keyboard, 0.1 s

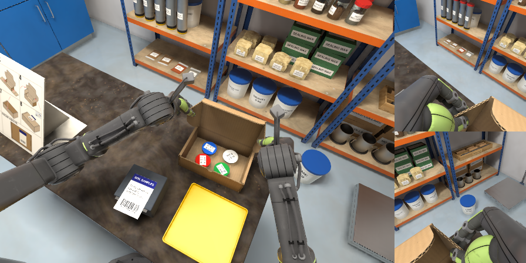R 241 535 360, -26 75 61, 97 17 20, 0, tips 17 38 124, 23 53 125, 8 52 125, -10 42 57, -22 41 52. L 21 534 466, 64 75 17, 43 -17 -89, 0, tips 14 -40 124, 23 -53 126, 4 -53 124, -10 -42 56, -22 -42 51. Base. Camera 702, 6 81 59, 100 -7 0

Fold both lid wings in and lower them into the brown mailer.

R> a8 w2 e2 middle 0 -1 0 ring -1 1 -1 L> d7 f1 s5 q2 middle 0 -1 1
